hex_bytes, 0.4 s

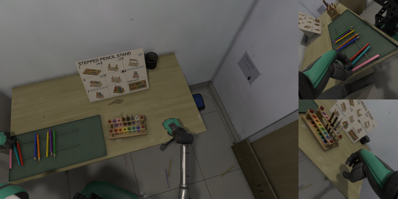R 115 1037 316, 10 99 7, -50 -1 87, 24, tips 15 27 124, 21 66 125, 4 66 126, -13 67 122, -28 69 110. L -818 1133 243, -9 99 -11, -96 -11 -27, 12, tips 15 -33 125, 24 -61 126, 6 -61 126, -10 -40 66, -22 -39 59. Base. Camera 1937, 1 90 44, 100 -1 0

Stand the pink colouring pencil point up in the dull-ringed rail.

800800800800800800BFD80080080080080080080080080080080080080080080081F8138827BA8017DEE0A800800800800800800800800800800800800800800800800800800
